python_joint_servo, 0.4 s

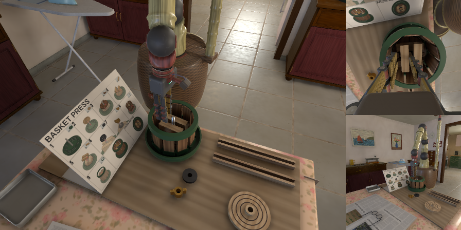R joints -29 -1 36 110 1 35 117, 404 211 979, -1 0 -100, -100 -2 1, 32. Torso joints 260. Base. Camera 852 516 1519, -60 -36 -71, -52 86 0
arm.servo_j([-0.507, -0.020, 0.631, 1.922, 0.016, 0.618, 2.045])
arm.gripper.move(0.032)
torso.move(0.260)
base.move(0.000, 0.000, 0.000)

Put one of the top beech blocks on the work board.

arm.servo_j([-0.510, 0.021, 0.670, 1.914, 0.016, 0.547, 2.038])
